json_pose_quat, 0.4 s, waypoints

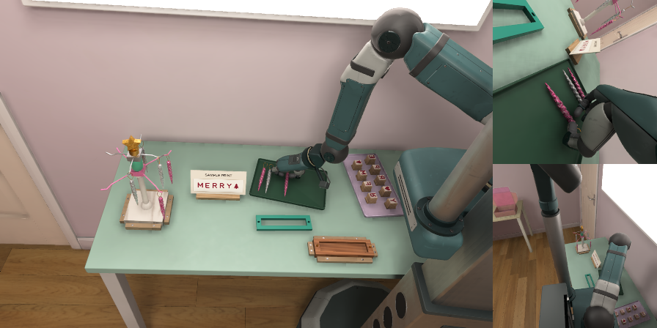R 306 425 7, 35 -3 -94, 8 100 0, 6, tips 18 32 106, 18 62 108, 7 43 73. Base. Camera -490 537 872, 69 2 -72, 9 -99 6
{"arm": {"position": [0.306, 0.425, 0.007], "rotation": [0.177, 0.040, 0.983, -0.008], "gripper": 0.006, "thumb": [0.018, 0.032, 0.106], "index": [0.018, 0.062, 0.108], "middle": [0.007, 0.043, 0.073]}, "base": [0.000, 0.000, 0.000]}

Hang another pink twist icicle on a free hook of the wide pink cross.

{"arm": {"position": [0.305, 0.423, 0.005], "middle": [0.007, 0.043, 0.074]}}
